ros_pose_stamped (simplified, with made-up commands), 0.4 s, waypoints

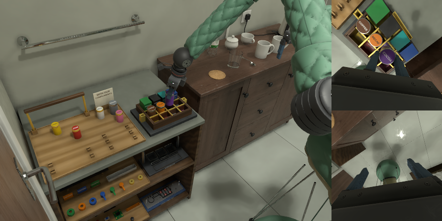R 632 -114 1018, 0 0 -100, 0 -100 0, 110. L 643 484 872, 12 18 -98, 81 -58 0, 41. Base. Camera -303 789 1609, 73 -22 -65, -26 -96 3
right_pose: {position: {x: 0.6319, y: -0.1142, z: 1.0177}, orientation: {x: -1.000, y: 0.000, z: 0.001, w: 0.000}}
right_gripper: {position: 0.1100}
left_pose: {position: {x: 0.6426, y: 0.4836, z: 0.8719}, orientation: {x: -0.883, y: -0.455, z: -0.098, w: 0.053}}
left_gripper: {position: 0.0412}
base: {forward: 0.0000, left: 0.0000, turn_left: 0.000}

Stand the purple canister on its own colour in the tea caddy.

right_pose: {position: {x: 0.6314, y: -0.1167, z: 1.0176}, orientation: {x: -1.000, y: 0.000, z: 0.000, w: 0.000}}
left_pose: {position: {x: 0.6424, y: 0.4808, z: 0.8685}, orientation: {x: -0.882, y: -0.458, z: -0.100, w: 0.054}}
left_gripper: {position: 0.0352}
base: {forward: 0.0000, left: 0.0001, turn_left: 0.001}
